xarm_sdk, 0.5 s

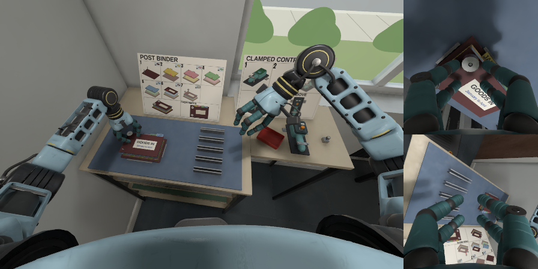R 390 -146 275, -19 54 -82, -27 78 57, 19, tips 19 -18 131, 19 18 131, -19 18 131, -19 -18 131. L 513 302 70, -6 -5 -100, 64 -77 0, 32, tips 18 24 131, 19 -24 131, -19 -24 131, -19 23 131. Base. Camera 124 -3 651, 54 -2 -84, -5 -100 0
right.set_servo_cartesian([390.0, -145.8, 274.8, 145.4, 0.1, -160.7])
right.set_gripper_position(148)
right.move_thumb(18.6, -18.0, 131.1)
right.move_index(18.6, 17.7, 131.3)
right.move_middle(-18.6, 17.8, 130.7)
right.move_ring(-18.6, -18.3, 130.8)
left.set_servo_cartesian([512.5, 302.4, 69.9, 180.0, 4.8, 39.7])
left.set_gripper_position(240)
left.move_thumb(18.2, 24.2, 131.1)
left.move_index(18.6, -23.6, 131.2)
left.move_middle(-18.6, -23.5, 131.0)
left.move_ring(-18.6, 23.1, 130.8)
base.move(0.0, 0.0, 0.0)

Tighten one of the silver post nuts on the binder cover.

right.set_servo_cartesian([390.0, -145.9, 274.8, 145.4, 0.0, -160.7])
right.move_thumb(18.6, -17.9, 131.1)
right.move_index(18.6, 17.6, 131.4)
right.move_middle(-18.6, 17.9, 130.6)
right.move_ring(-18.6, -18.4, 130.8)
left.set_servo_cartesian([513.6, 301.2, 68.9, 180.1, 4.9, 45.9])
left.set_gripper_position(237)
left.move_thumb(18.2, 24.0, 131.1)
left.move_index(18.6, -23.3, 131.2)
left.move_middle(-18.6, -22.8, 130.7)
left.move_ring(-18.6, 23.1, 130.7)
base.move(0.0, -0.1, 0.0)
